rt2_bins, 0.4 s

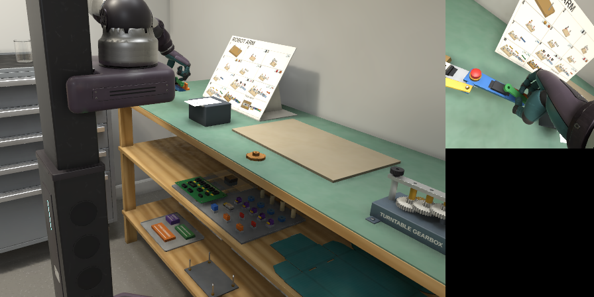R 466 491 951, -4 4 -100, 98 -17 -5, 3, tips 18 34 106, 18 57 108, 7 45 62, -10 43 56, -22 42 51. Base. Camera -328 -950 1301, 54 76 -36, 82 -57 4

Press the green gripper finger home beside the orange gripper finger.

0 128 128 129 128 128 128 255 128 128 128 128 128 128 128 128 128 128 128 128 128 128 128 128 128 128
